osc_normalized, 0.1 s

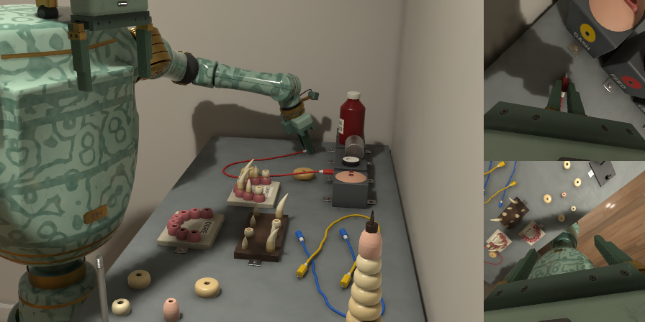R 338 -84 376, 0 0 -100, 0 -100 0, 110. L 235 728 15, 21 33 -92, 85 -53 0, 12. Base. Camera 978 -661 542, -54 77 -34, 82 58 0

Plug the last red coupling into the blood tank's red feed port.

[0.000, 0.000, 0.000, 0.000, 0.000, 0.000, -1.00, 0.031, -0.026, 0.059, 0.000, 0.002, -0.091, 1.00, 0.000, 0.000, 0.000]
